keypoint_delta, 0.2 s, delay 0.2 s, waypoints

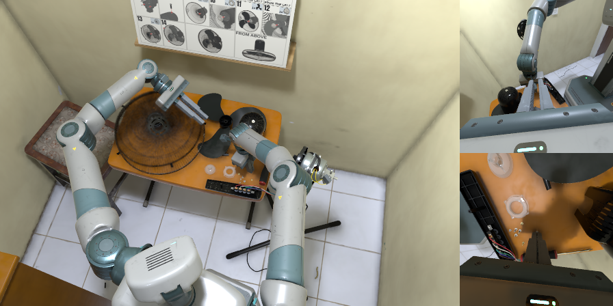R 38 1590 696, 14 99 -9, 55 0 83, 1. L -137 1312 776, 74 46 -49, -56 0 -83, 12. Base. Camera 2259, -3 90 44, 100 3 0

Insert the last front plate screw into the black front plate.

R497464497502501504497501496 L500500501 B500500500
